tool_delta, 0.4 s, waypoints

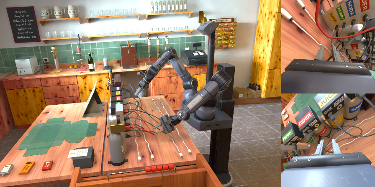R -60 559 1588, -61 79 -6, 31 31 90, 25. L 64 708 1248, -79 58 22, -37 -73 58, 25. Base. Camera 823, -2 33 94, 100 5 0

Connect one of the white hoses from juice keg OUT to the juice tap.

R557596500480508516500 L474459451522519494500 B500500500
